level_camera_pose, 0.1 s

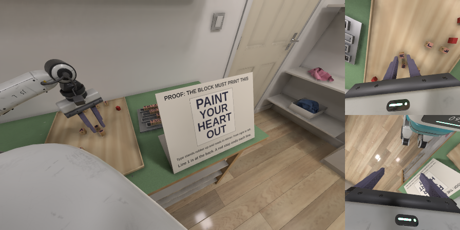R 273 86 62, 0 100 0, -83 0 56, 128. L -341 405 360, 0 100 1, -63 1 -77, 31. Base. Head 34 43. Camera 464, 0 68 74, 100 0 0
R568522265500600500417500556128 L415601340500600501437501423031 B500500500 E500500

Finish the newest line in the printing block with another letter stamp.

L415602340 E499500
